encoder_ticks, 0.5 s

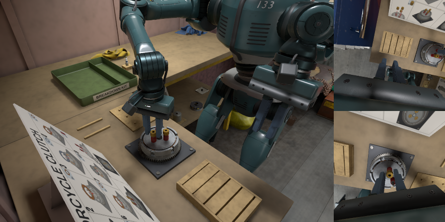R joints 95 10 -105 77 -82 78 -141, 496 -7 95, 0 -1 -100, 45 -89 1, 24. L joints 104 67 -91 126 -91 89 -120, 405 257 218, 26 0 -97, 1 -100 0, 18. Torso joints 395. Base. Camera 784 379 515, -54 -61 -58, -74 67 -1
3123,2160,850,2925,1109,2932,442,24,3227,2809,1017,3487,1008,3057,682,18,395,0,0,2048

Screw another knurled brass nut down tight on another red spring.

3118,2163,859,2928,1098,2936,238,24,3227,2809,1017,3487,1008,3057,682,18,395,0,0,2048
